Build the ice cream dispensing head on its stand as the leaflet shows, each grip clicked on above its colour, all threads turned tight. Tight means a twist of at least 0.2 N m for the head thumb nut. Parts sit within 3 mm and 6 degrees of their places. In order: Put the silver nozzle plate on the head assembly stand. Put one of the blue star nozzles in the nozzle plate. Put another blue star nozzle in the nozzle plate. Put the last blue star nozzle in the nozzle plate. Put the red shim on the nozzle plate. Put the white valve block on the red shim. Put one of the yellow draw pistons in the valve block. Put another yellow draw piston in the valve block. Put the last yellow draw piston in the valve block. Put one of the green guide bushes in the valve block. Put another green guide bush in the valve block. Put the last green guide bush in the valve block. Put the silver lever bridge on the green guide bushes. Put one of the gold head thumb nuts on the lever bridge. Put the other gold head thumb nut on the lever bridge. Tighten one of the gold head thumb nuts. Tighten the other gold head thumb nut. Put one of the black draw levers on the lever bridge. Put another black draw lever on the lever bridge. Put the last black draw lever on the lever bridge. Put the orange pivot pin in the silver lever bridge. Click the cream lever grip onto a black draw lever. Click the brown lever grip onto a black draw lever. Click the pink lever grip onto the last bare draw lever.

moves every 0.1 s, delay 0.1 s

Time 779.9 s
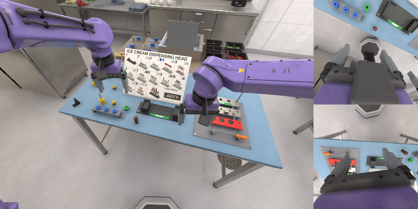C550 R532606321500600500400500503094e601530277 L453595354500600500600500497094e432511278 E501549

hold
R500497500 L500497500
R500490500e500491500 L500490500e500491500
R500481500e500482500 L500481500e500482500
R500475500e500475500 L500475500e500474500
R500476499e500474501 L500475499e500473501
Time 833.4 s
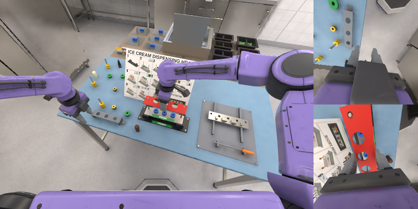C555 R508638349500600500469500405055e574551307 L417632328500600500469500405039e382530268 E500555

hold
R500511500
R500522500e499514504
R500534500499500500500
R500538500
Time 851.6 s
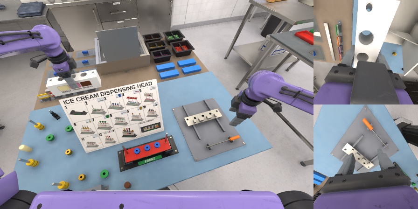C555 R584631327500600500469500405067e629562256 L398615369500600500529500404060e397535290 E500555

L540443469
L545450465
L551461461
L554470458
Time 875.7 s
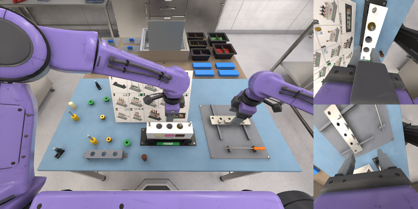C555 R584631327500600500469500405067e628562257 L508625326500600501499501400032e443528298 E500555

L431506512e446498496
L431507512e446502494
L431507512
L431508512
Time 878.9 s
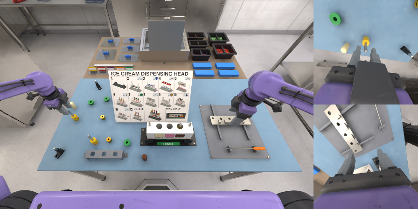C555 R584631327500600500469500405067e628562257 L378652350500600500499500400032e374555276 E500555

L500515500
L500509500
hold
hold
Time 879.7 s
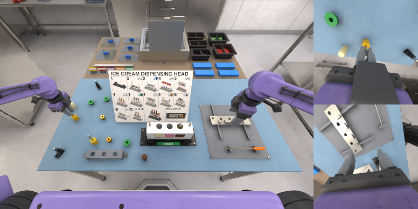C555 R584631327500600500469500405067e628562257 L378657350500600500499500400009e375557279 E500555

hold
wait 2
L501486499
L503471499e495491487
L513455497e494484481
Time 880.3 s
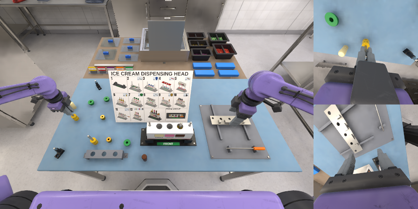C555 R584631327500600500469500405067e628562257 L378655349500600500499500400009e375556279 E500555

L526448494e496480481
L543452491500500500500e500477486
L556462489e504477492
L565473488
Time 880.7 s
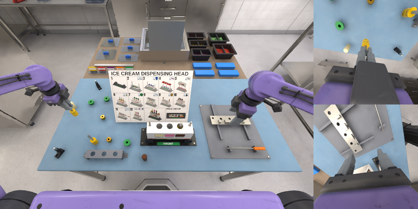C555 R584631327500600500469500405067e628562257 L387639348500600501499501400009e373550273 E500555

L569479487
L571482486
L571482485e520476512
L571483485e523476514
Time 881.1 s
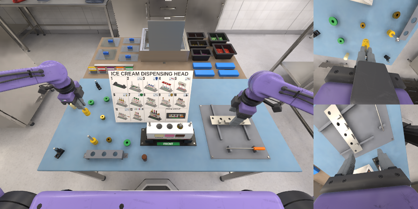C555 R584631327500600500469500405067e628562257 L409632343500600500499500400009e377542273 E500555

L571483486e526477516
L571483486e530476518
L571483486e534476518
L571483486e537477518
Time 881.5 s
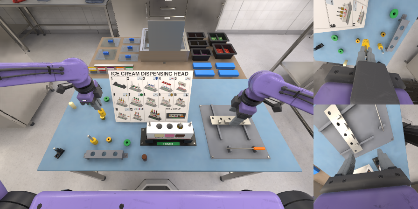C555 R584631327500600500469500405067e628562257 L433626339500600500499500400009e386534279 E500555

L571484486e540479518
L571483486e542480517
L571484486e544482516
L571483486e546484515
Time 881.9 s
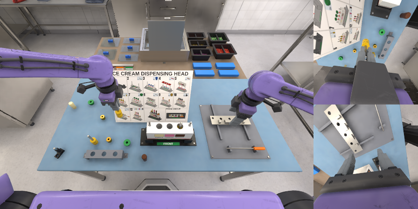C555 R584631327500600500469500405067e628562257 L456621334499600500499500400009e399526284 E500555

L572483486e548486513
L572483486e549488511
L571483486e550490509
L571484485e551493507
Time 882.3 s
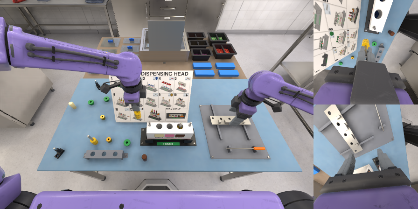C555 R584631327500600500469500405067e628562257 L479615329499600500499500400009e415521289 E500555

L570485486e551496506
L567494486e551501507
L561504488e549506508
L547519491e541511509
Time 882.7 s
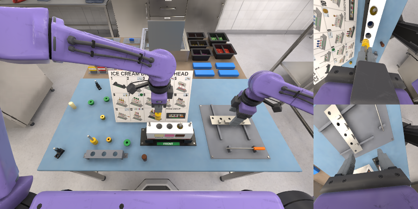C555 R584631327500600500469500405067e628562257 L501611325499600500499500400009e432519291 E500555

L533530494e533514511
L518534497e522515511
L509531498
L503521499
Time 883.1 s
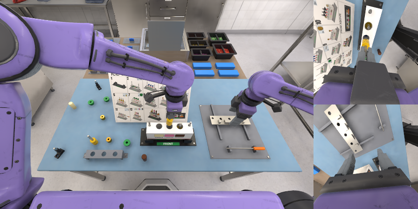C555 R584631327500600500469500405067e628562257 L512620322499600500499500400009e444523294 E500555

hold
L500503500
hold
hold
L500504500
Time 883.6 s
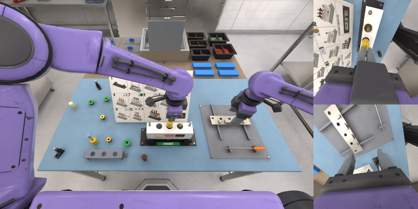C555 R584631327500600500469500405067e628562257 L513624322500600500499500400009e446525296 E500555

L500508500
L500512500
L500514500
L500522500
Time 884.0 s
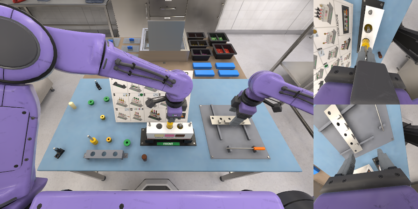C555 R584631327500600500469500405067e628562257 L513627322500600500499500400009e447526296 E500555

L500530500
L500537500
L500537500
L499531500
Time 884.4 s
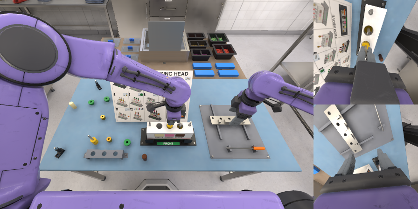C555 R584631327500600500469500405067e628562258 L513635323500600501499501400009e450529299 E500555

L499525500
L499519500
L499516500
L499513500
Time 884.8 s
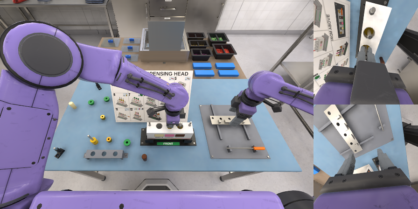C555 R584631327500600500469500405067e628562257 L513641323500600500499500400009e452533300 E500555

hold
hold
hold
L499504500
L499502500500500501512
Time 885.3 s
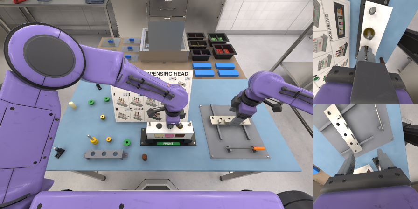C555 R584631327500600500469500405067e628562258 L513642323500600500499500400009e453533300 E500555

L499501500
hold
L500498500
hold
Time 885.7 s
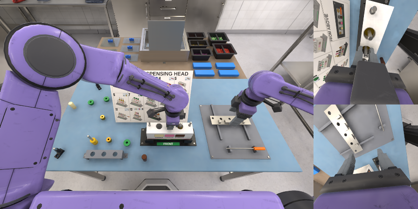C555 R584631327500600500469500405067e628562257 L513642322499600500499500400021e453533299 E500555

hold
hold
hold
L500487500e492495499
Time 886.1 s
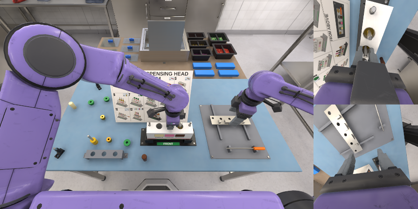C555 R584631327500600500469500405067e628562257 L513642322499600500499500400021e453533299 E500555

L498472499
L490456499
L478451498500500500511
L459463496
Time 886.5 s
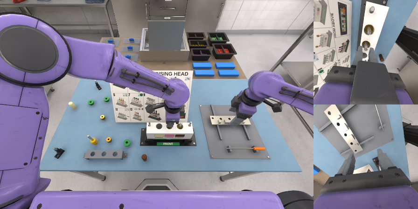C555 R584631327500600500469500405067e628562257 L511633322499600501499501400021e449530298 E500555

L443481494
L432498493499500500500e444487489
L428506493e442493489
L426510493
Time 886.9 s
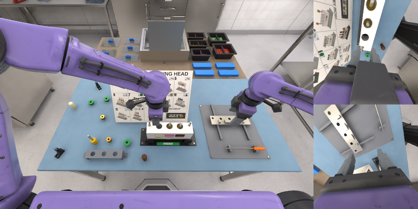C555 R584631327500600500469500405067e628562257 L493626321500600501499501400032e434521293 E500555

L426511493
L427511492
L427511492e445504477
L427511492e444507474
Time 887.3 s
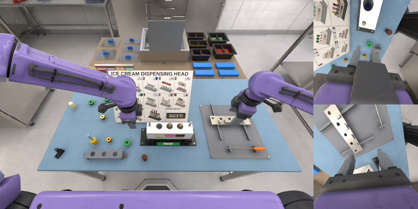C555 R584631327500600500469500405067e628562257 L469629319500600501499501400032e415520288 E500555

L427511492
L427511492
L427511492
L427511492e451519458
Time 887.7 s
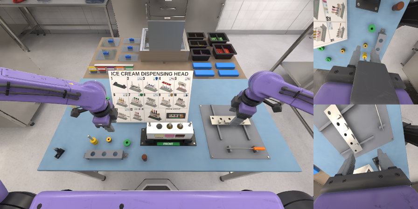C555 R584631327500600500469500405067e628562257 L445633317501600500499500400032e396523278 E500555

L428512492e454522457
L435519492499500500500
L444526493
L461532494
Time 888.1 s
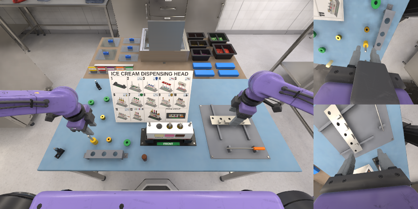C555 R584631327500600500469500405067e628562257 L423637315502600500499500400032e380530265 E500555

L477531497e491516503
L490522498e497511508
L496512499e499506506
Le501501503
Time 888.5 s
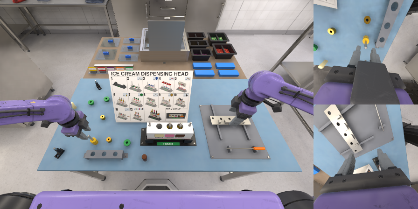C555 R584631327500600500469500405067e628562257 L415646314501600499499500400032e376536263 E500555

hold
hold
hold
L501508500500500501500
L501516500
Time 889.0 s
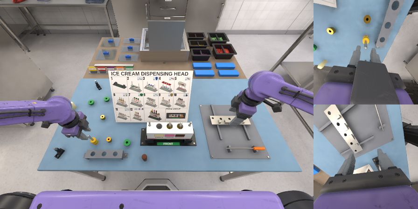C555 R584631327500600500469500405067e628562257 L415647314501600500499500400032e376536264 E500555

L501523499e501511516
L501524500e499513515
L500520500e499512512
L500515500501500500500e500508509
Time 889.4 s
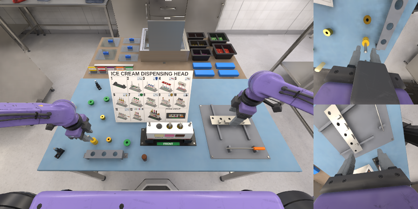C555 R584631327500600500469500405067e628562257 L415653314500600499499499400032e376539268 E500555

Le500505504
hold
hold
L500500500
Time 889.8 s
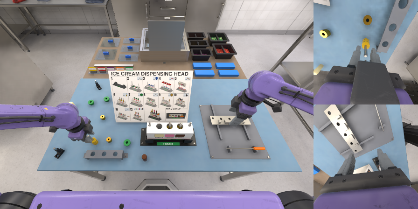C555 R584631327500600500469500405067e628562257 L415657314500600500499500400032e376541270 E500555

L500500500500500500468
hold
hold
hold
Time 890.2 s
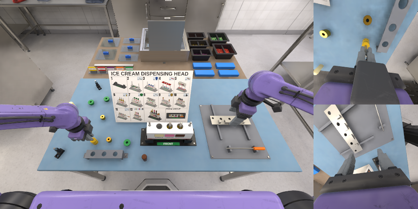C555 R584631327500600500469500405067e628562257 L415657314500600500499500400009e376541270 E500555

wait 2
L501487500
L504474500
L515458502e506478485
L528451503e512474491
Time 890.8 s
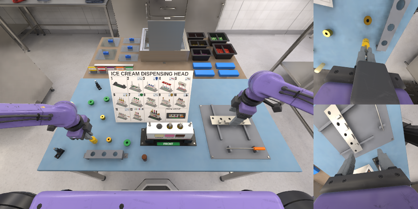C555 R584631327500600500469500405067e628562257 L416652314500600500499500400009e377539268 E500555

L543454505e520473504
L554461506e528474517
L562468507e535476525
L565471507e538478527
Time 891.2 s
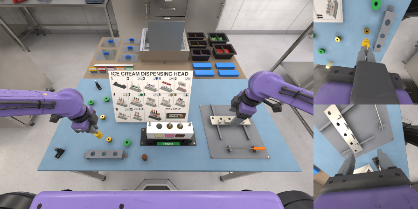C555 R584631327500600500469500405067e628562257 L429637316499600500499500400009e382530269 E500555

L566472507e541480526
L567472506e542482525
L567472506e544484522
L567472507e544486520
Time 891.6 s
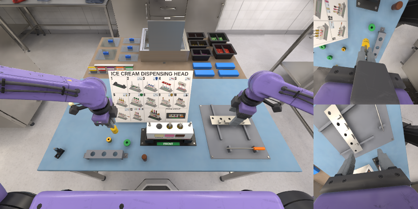C555 R584631327500600500469500405067e628562257 L451628318499600500499500400009e396523277 E500555

L567473508e545488518
L566472508e545491516
L566472507e546493514
L566473507e546495512
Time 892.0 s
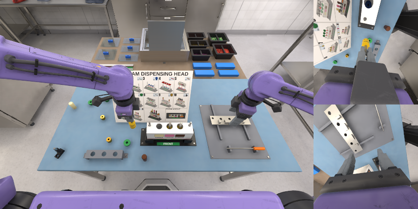C555 R584631327500600500469500405067e628562257 L473618320499600500499500400009e411518283 E500555

L564482507e547499514
L560493507e546504515
L547511506
L533524504
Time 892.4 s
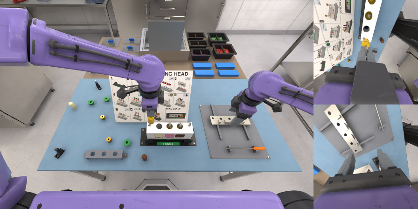C555 R584631327500600500469500405067e628562257 L493613322499600500499500400009e427517288 E500555

L517532503
L508530502
L502521501
hold
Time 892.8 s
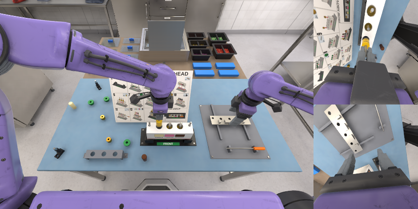C555 R584631327500600500469500405067e628562257 L500622322499600500499500400009e437521292 E500555

hold
hold
hold
L499503500
L499507500
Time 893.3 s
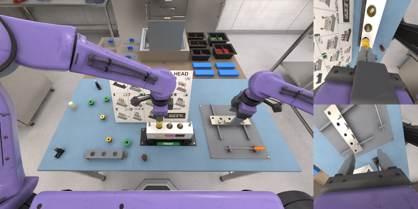C555 R584631327500600500469500405067e628562257 L500624322500600500499500400009e438522293 E500555

L499512500
L500515500
L500523500
L500531500
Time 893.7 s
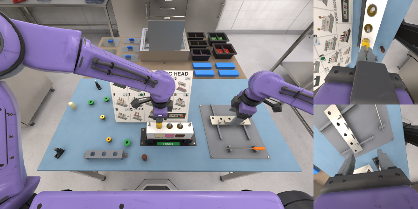C555 R584631327500600500469500405067e628562257 L500628323500600500499500400009e439523294 E500555

L499536500
L499535500
L499529500e508515510
L499523500
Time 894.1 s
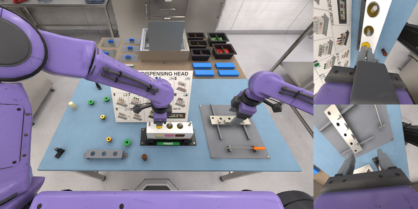C555 R584631327500600500469500405067e628562257 L500637323500600500499500400009e442526297 E500555

L499519500
L499516500
L499512500
hold
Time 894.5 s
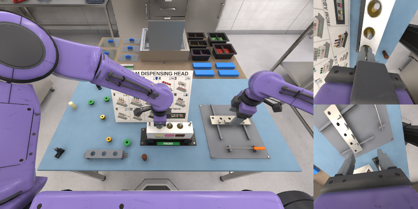C555 R584631327500600500469500405067e628562257 L500641323500600500499500400009e444529299 E500555

hold
L499504500
L499501500500500500512
L499500500
hold
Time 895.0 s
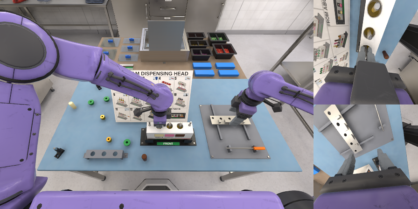C555 R584631327500600500469500405067e628562257 L500641323500600500499500400009e444529299 E500555

hold
hold
hold
L500500500
